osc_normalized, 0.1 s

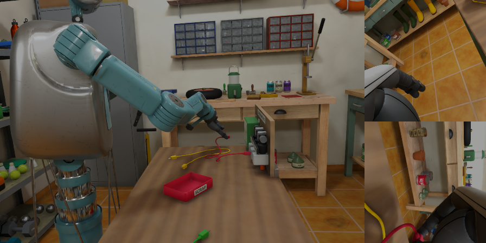R 617 -5 57, 60 -22 -77, 35 94 0, 2, tips 15 34 124, 16 57 125, 7 45 63. L 341 285 87, -11 0 -99, -99 0 11, 96, tips 15 12 123, 21 -106 124, 4 -106 125. Base. Camera 95 -1102 371, 29 94 -20, 95 -30 -6

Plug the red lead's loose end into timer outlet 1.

[0.007, -0.001, -0.001, -0.001, -0.001, -0.007, 1.00, 0.000, 0.000, 0.000, 0.000, 0.000, 0.000, 0.000, 0.000, 0.000, 0.000, 0.000, 0.000, 0.000, 0.000, 0.000, -1.00, 0.000, 0.000, 0.000, 0.000, 0.000, 0.000, 0.000, 0.000, 0.000, 0.000, 0.000, 0.000]
